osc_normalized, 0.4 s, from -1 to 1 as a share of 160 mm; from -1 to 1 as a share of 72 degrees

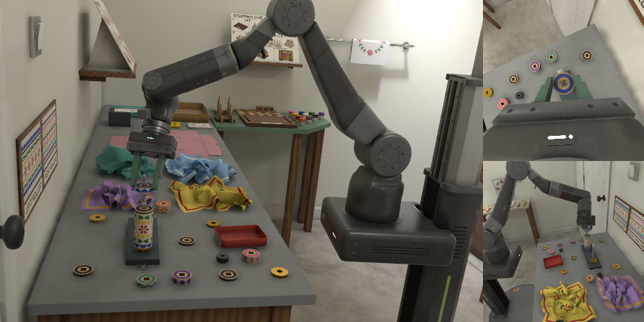R 668 114 192, 11 54 -84, 98 -20 0, 43. Base. Camera 530 1231 592, -8 -96 -28, -100 6 8

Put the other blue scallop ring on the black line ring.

[-0.001, 0.004, -0.153, -0.003, -0.005, -0.007, 0.39, 0.000, 0.000, 0.000]
